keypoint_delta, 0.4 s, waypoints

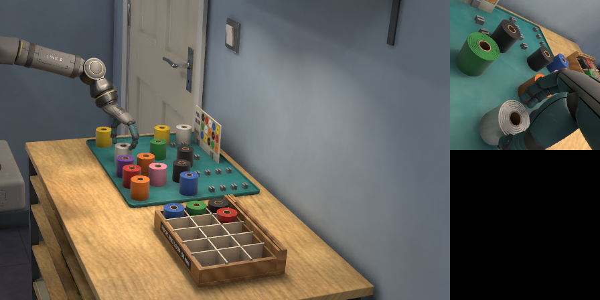R -235 740 1984, 0 100 0, 85 0 -53, 50, tips 13 7 104, 18 70 105, 3 71 105. Base. Camera 803, 2 35 94, 100 -7 0

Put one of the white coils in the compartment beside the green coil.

R500509500507500495493500504t500501500i500498500m500491500
